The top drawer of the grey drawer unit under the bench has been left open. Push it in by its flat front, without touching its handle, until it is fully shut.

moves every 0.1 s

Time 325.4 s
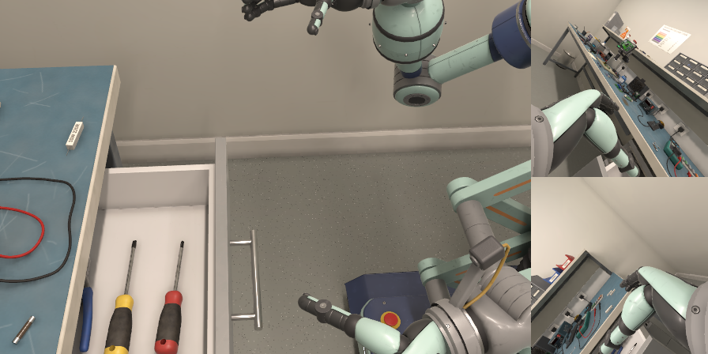C548 R506609422439512421421502561096t515488623i521606624m504606625r487607622e581677471 L509625301406520528529499596096t515512623i521394624m504394625r487393622e604682287

R501499500 L501499500
R502502498501500500500
R503507496504499500500
R504516491508498501500
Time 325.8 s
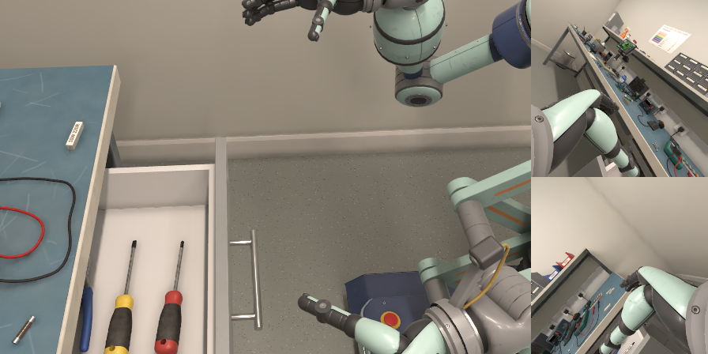C548 R506612421440515421421500561096t515488623i521606624m504606625r487607622e582677472 L509625301406520528529499596096t515512623i521394624m504394625r487393622e604682287

R505526486513498502500
R506534482516497502500
R506537480518497501500
R507538480519497501500e514504507
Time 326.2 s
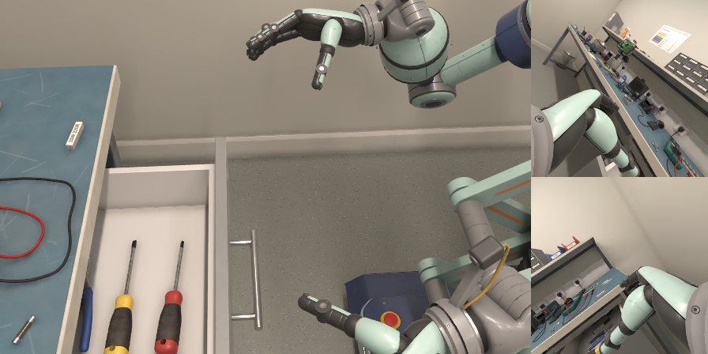C548 R508627413443533425418484555096t515488623i521606624m504606625r487607622e589681474 L509625301406520528529499596096t515512623i521394624m504394625r487393622e604682287

R507538479519497502500e512504506
R507538479519496502500e511504503
R507538478519496501500e508504500
R506538479518497501500e506503498
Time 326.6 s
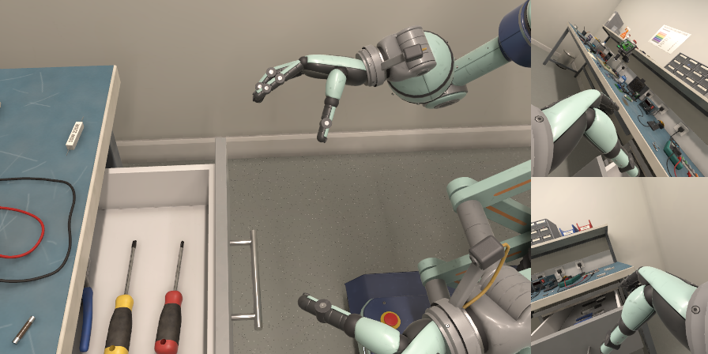C548 R511645404445552434416468544096t515488623i521606624m504606625r487607622e595683476 L509625301406520528529499596096t515512623i521394624m504394625r487393622e604682287

R505539479518497502500e504503496
R504538478519497502500e500504494
R502537478519497501500
R500533479517497501500
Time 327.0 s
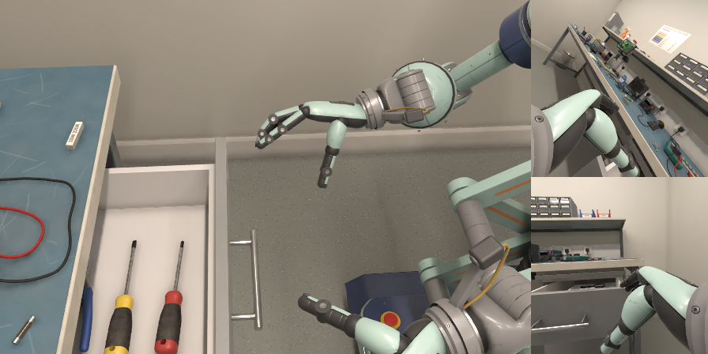C548 R512662396446567448416455530096t515488623i521606624m504606625r487607622e597685474 L509625301406520528529499596096t515512623i521394624m504394625r487393622e603682287

R498528482514497501500
R498520487511498501500
R498512492507498501500
R499506496504499500500
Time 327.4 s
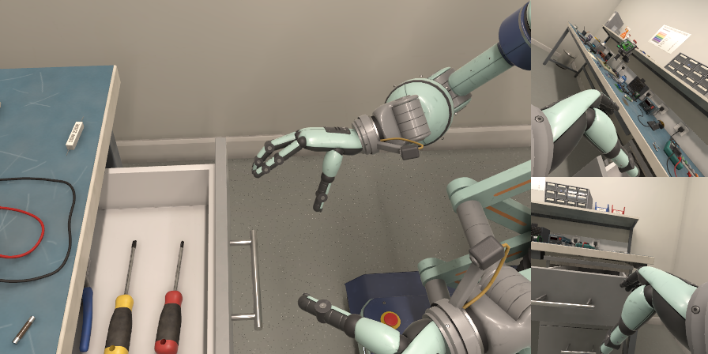C548 R510670391447573457416450520096t515488623i521606624m504606625r487607622e596686471 L509625301406520528529499596096t515512623i521394624m504394625r487393622e603682287

hold
hold
hold
R501499500
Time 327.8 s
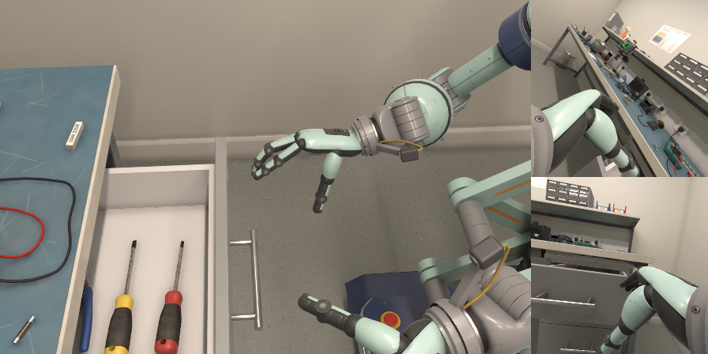C548 R510671391447573457415451520096t515488623i521606624m504606625r487607622e595686470 L509625301406520528529499596096t515512623i521394624m504394625r487393622e603682287

hold
R502498500
hold
hold
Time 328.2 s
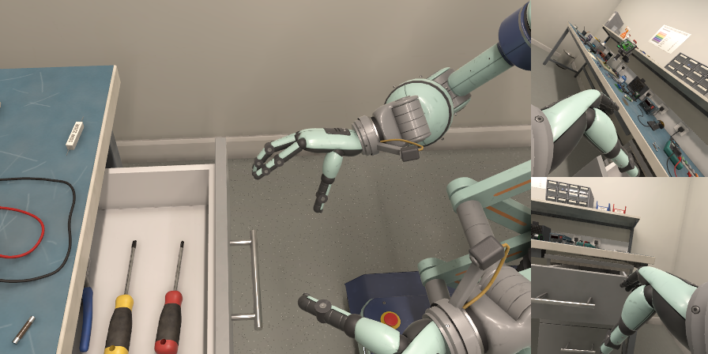C548 R511670391447573457415451520096t515488623i521606624m504606625r487607622e595686470 L509625301406520528529499596096t515512623i521394624m504394625r487393622e603682287

R500500499
R495505497
R490510495500500501500
R486511495e493498496
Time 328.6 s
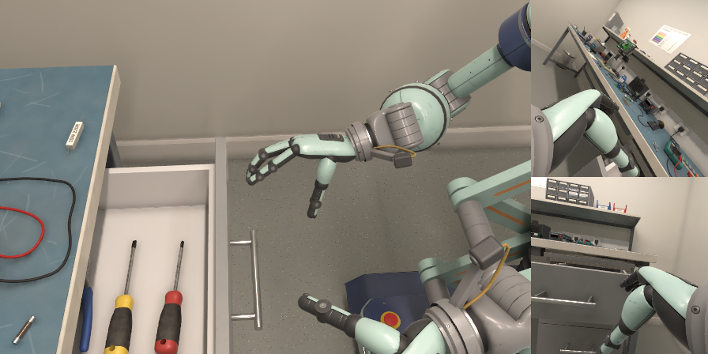C548 R507673389447573457416450520096t515488623i521606624m504606625r487607622e595686469 L509625301406520528529499596096t515512623i521394624m504394625r487393622e603682287

R484509496500499501500
R483506497
R483504498499499501500
R481501498
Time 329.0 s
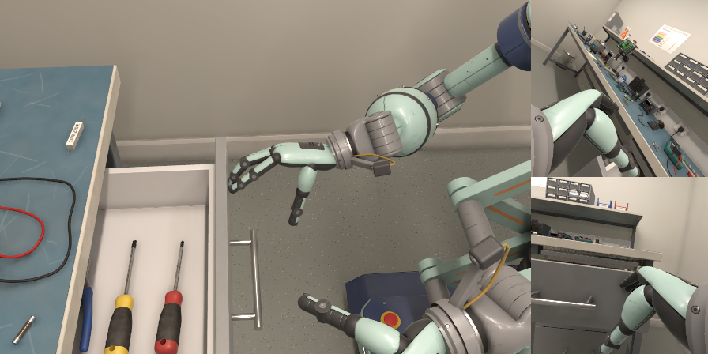C548 R500676388446572456416449519096t515488623i521605625m504605625r487606622e592685468 L509625301406520528529499596096t515512623i521394624m504394625r487393622e604682287

R478500499500500502500
R470500498500499502500
R465500498500499502500m500502500e476489492
R462500498500499502500e474487491
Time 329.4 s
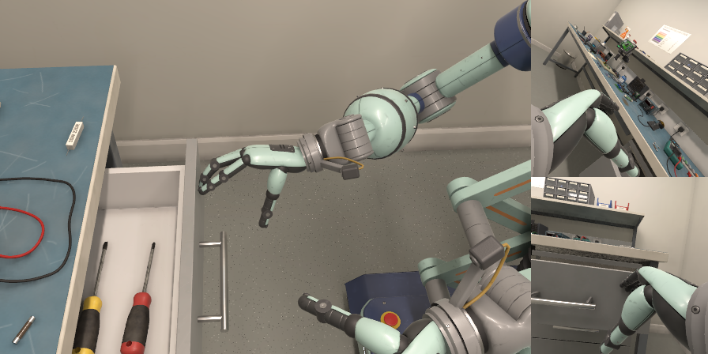C548 R486676387445571456417447519096t515488623i521605624m504605626r487606622e586683465 L509625301406520528529499596096t515512623i521394624m504394625r487393622e604682287

R461500498500498502500
R461499498499498502500m500502500
R462499498499499502500
R466500498500499502500m500503499
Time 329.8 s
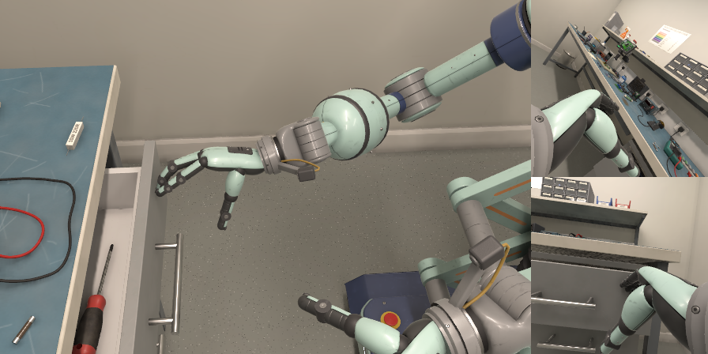C548 R469677386444569454418445517096t515488623i521606624m504606626r487606622e577678461 L509625301406520528529499596096t515512623i521394624m504394625r487393622e604682287

R470500498500499502500
R475499498500499502500
R479499499e483488489
R485499499500500501500m501500500e486489491
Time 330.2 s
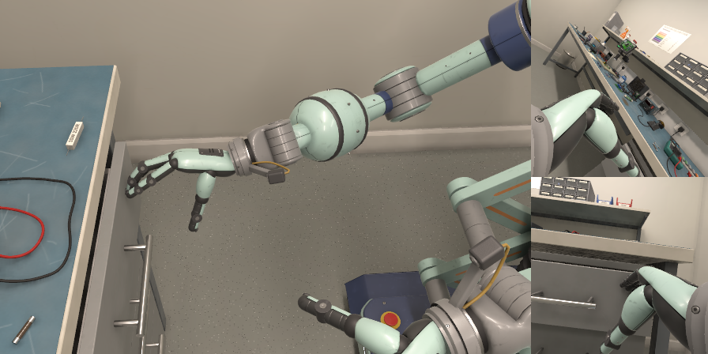C548 R458677386443567453419443516096t515488623i521606624m504607625r487607622e571674456 L509625301406520528529499596096t515512623i521394624m504394625r487393622e604682287

R489499499500500501500
R492499499m500499500
R492500500
R492499500
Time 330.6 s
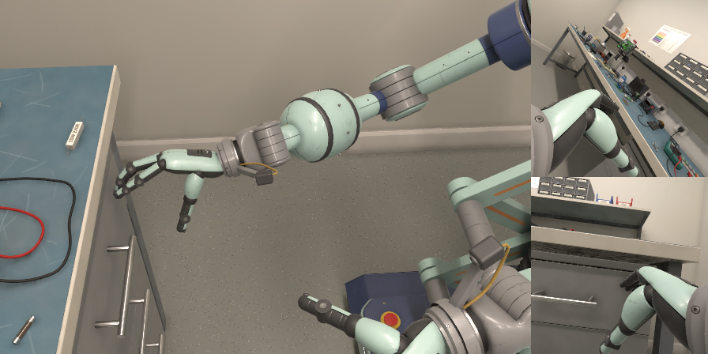C548 R454677385443567453420443516096t515488623i521606624m504607625r487607622e568671454 L509625301406520528529499596096t515512623i521394624m504394625r487393622e604682287

R494499500500499501500
R497499500
hold
hold
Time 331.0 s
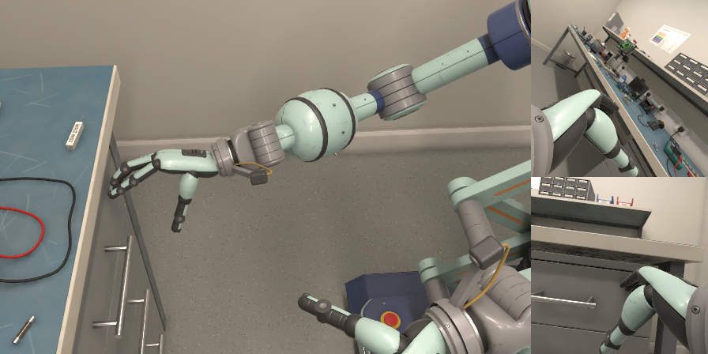C548 R452677385443567452420442516096t515488623i521606624m504607625r487607622e567670454 L509625301406520528529499596096t515512623i521394624m504394625r487393622e604682287

hold
hold
hold
R510499500
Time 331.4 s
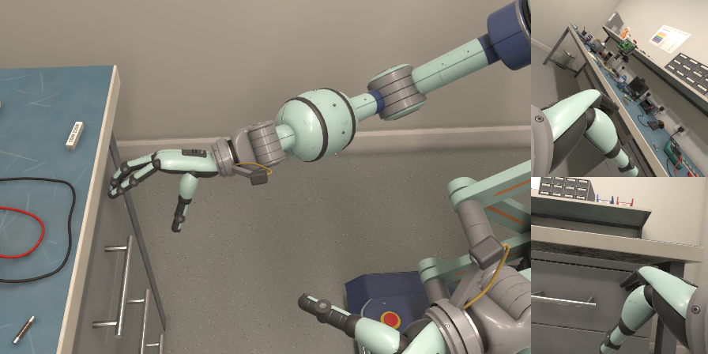C548 R453677385442567452420442516096t515488623i521606624m504607625r487607622e567670454 L509625301406520528529499596096t515512623i521394624m504394625r487393622e604682287

R520498501
R534496503 L502499500
R545492504
R549489503e520512517
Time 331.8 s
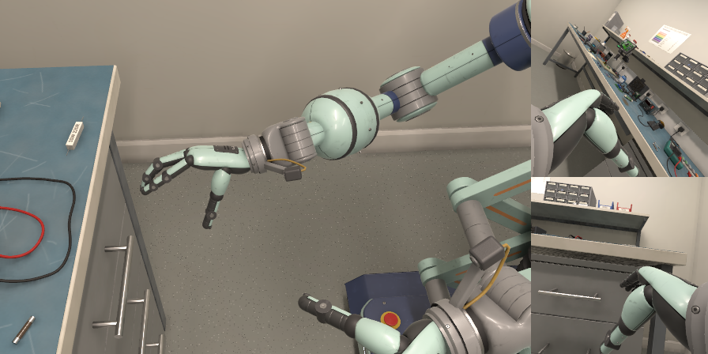C548 R468675386442567453420442516096t515488623i521606624m504607625r487607622e574676459 L509625301406520528529499596096t515512623i521394624m504394625r487393622e604682287

R544487503e516508516
R532489502e509504510
R520491501e504501504
R510495500e499499500
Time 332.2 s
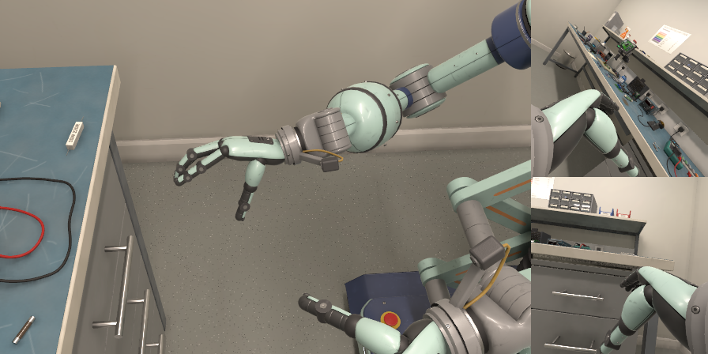C548 R480671387442567453420442516096t515488623i521606624m504607625r487607622e580679465 L509625301406520528529499596096t515512623i521394624m504394625r487393622e604682287

R504498500
hold
hold
hold
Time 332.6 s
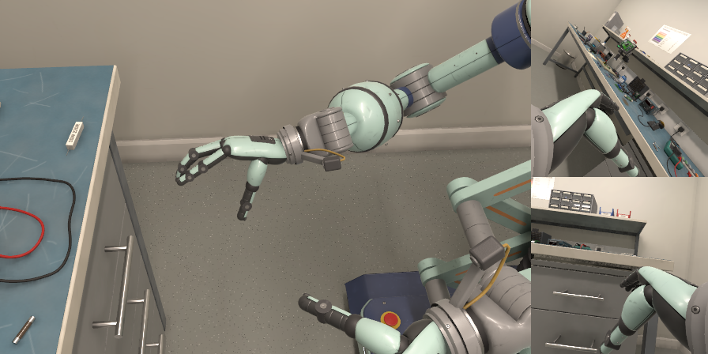C548 R480671387442567453420442516096t515488623i521606624m504607625r487607622e581679465 L509625301406520528529499596096t515512623i521394624m504394625r487393622e604682287

hold
hold
hold
hold
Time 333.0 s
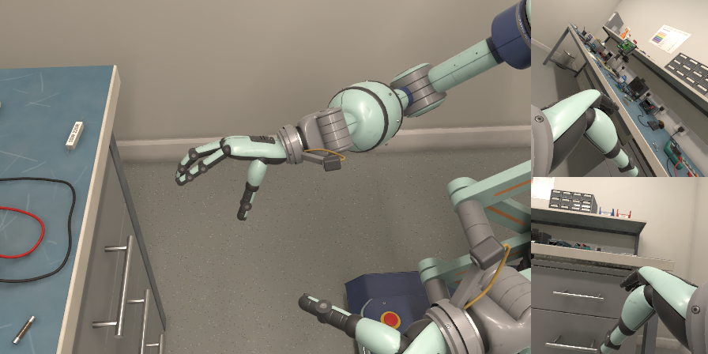C548 R480671387442567453420442516096t515488623i521606624m504607625r487607622e581679465 L509625301406520528529499596096t515512623i521394624m504394625r487393622e604682287

hold
hold
hold
hold
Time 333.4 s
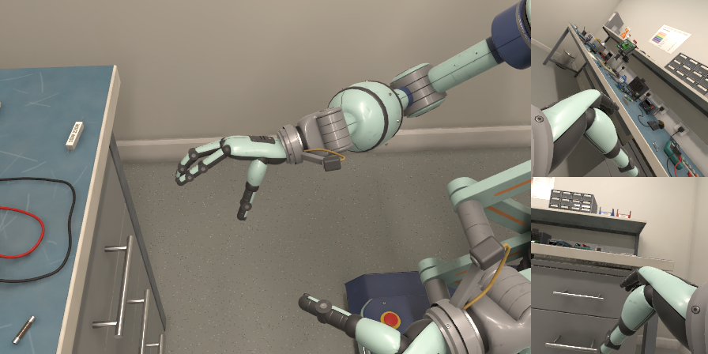C548 R480671387442567453420442516096t515488623i521606624m504607625r487607622e581679465 L509625301406520528529499596096t515512623i521394624m504394625r487393622e604682287

hold
hold
hold
hold
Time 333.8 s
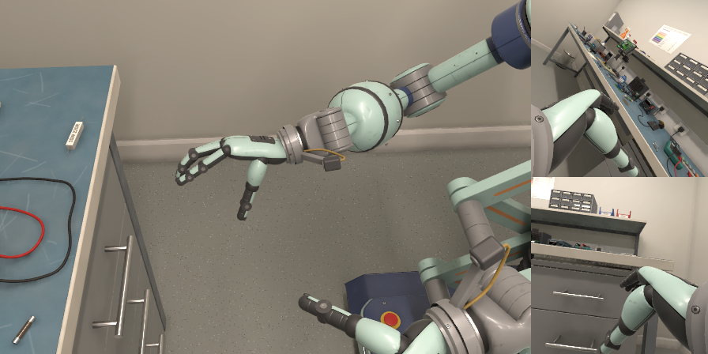C548 R480671387442567453420442516096t515488623i521606624m504607625r487607622e581679465 L509625301406520528529499596096t515512623i521394624m504394625r487393622e604682287

done
